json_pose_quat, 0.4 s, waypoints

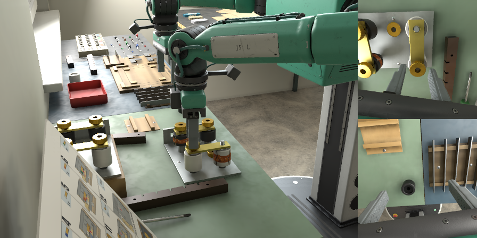R 497 -135 120, 0 0 -100, 0 -100 0, 110. L 575 237 93, 0 0 -100, 30 95 0, 40. Base. Camera 879 964 504, -32 -85 -42, -93 37 -3
{"right": {"position": [0.497, -0.135, 0.120], "rotation": [0.002, -1.000, 0.000, -0.002], "gripper": 0.110}, "left": {"position": [0.575, 0.237, 0.093], "rotation": [0.001, 0.153, 0.988, 0.001], "gripper": 0.040}, "base": [0.000, 0.000, 0.000]}

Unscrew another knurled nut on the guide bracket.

{"right": {"position": [0.497, -0.134, 0.120], "rotation": [-0.001, -1.000, 0.000, 0.000]}, "left": {"position": [0.575, 0.237, 0.082], "rotation": [0.000, 0.196, 0.981, 0.000]}}
